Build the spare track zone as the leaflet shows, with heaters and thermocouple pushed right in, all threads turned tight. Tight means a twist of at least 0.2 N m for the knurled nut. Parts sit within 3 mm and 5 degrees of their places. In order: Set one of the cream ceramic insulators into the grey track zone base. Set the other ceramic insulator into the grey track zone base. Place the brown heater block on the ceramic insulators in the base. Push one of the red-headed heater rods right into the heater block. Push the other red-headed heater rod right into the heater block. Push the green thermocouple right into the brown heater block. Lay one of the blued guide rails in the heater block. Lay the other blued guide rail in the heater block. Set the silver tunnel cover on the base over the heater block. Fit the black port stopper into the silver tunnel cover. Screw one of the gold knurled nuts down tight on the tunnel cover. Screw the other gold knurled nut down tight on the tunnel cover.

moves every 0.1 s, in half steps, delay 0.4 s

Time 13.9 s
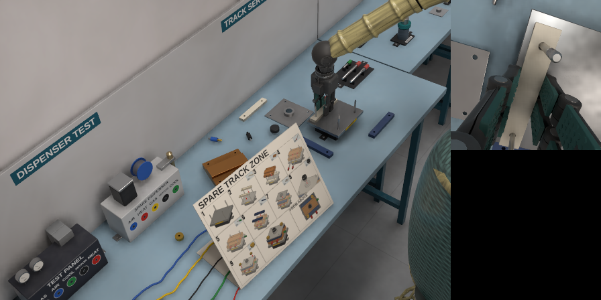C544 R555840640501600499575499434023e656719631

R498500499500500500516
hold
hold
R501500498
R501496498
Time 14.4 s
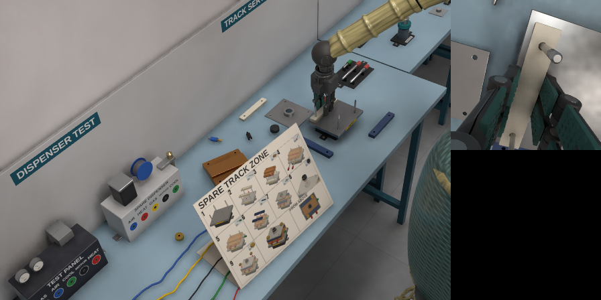C544 R555840640501600499575499434023e656719631

R501480498
R500460500
R498438499
R491424500500500500524e515472487
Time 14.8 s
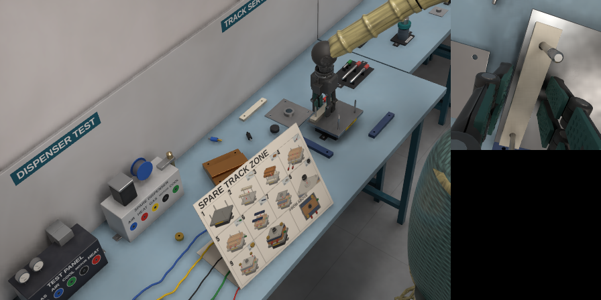C544 R555840640501600499575499434039e656719631

R464442512e486488492
R433476527502500501500e446506498
R412508535e420524502
R407524537502500501500e413536503
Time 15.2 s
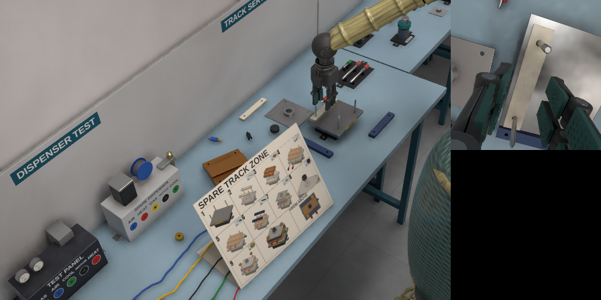C544 R554830640500600499575499434039e658715629

R408530536
R409530536503500503500
R408532536
R408532536503500503500e417554494
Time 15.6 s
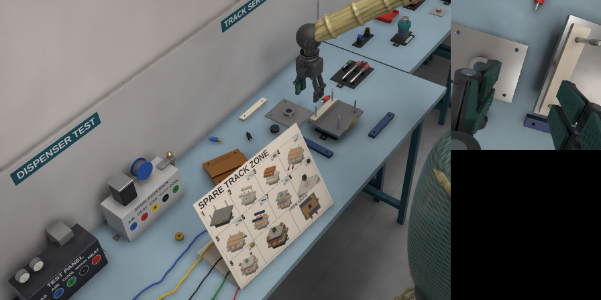C544 R540826646500600500575500434063e649716628

R408532536503500503500e420560493
R411532537503500503500
R417528533503500503500
R429526528
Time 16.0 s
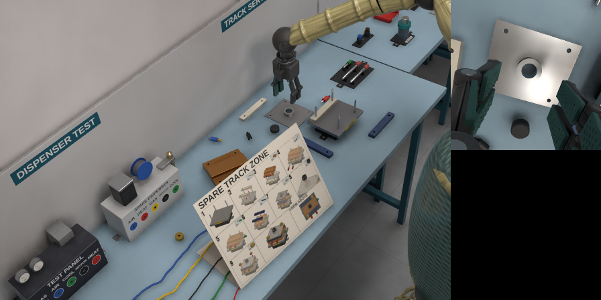C544 R520833654500600501575501434063e630725628

R449518521503500503500
R465512515
R483504508
R495502502
